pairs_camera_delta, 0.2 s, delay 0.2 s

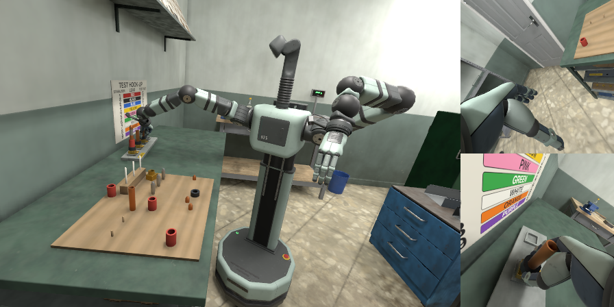R -540 -107 1275, -41 84 35, 19 -30 93, 29, tips 12 18 105, 21 60 105, 5 60 105, -8 36 47. L 247 53 567, -11 93 34, 50 -24 83, 81, tips 13 10 103, 18 -89 104, 3 -89 105, -11 -90 102. Base. Camera 455, 11 -93 -34

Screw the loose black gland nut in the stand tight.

R: position x=+0 y=-1 z=+0 rotation rx=+2.3 ry=-13.8 rz=-4.7 grip=+3 thumb thumb_x=+0 thumb_y=-2 thumb_z=+0 index index_x=+0 index_y=+2 index_z=+0 middle middle_x=-1 middle_y=+1 middle_z=+0 ring ring_x=+0 ring_y=+0 ring_z=+0 | L: position x=+0 y=+0 z=+0 rotation rx=+0.0 ry=+0.0 rz=-0.1 | base forward=+0 left=+0 turn_left=+0.0
